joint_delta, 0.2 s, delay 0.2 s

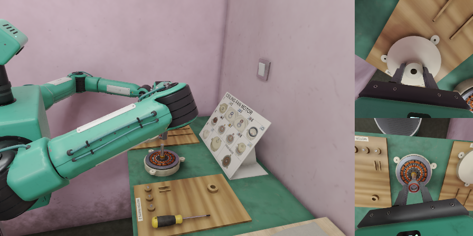R joints 109 6 -107 84 -69 77 -107, 578 76 166, -1 1 -100, 0 100 1, 33. L joints 86 58 -92 95 -92 86 -128, 605 372 64, -2 0 -100, 26 -97 0, 49. Torso joints 623. Base. Camera 207 -744 651, 43 80 -41, 88 -47 2

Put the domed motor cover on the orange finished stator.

R495500497504495494504491 L499500500500499498501489 B500500500
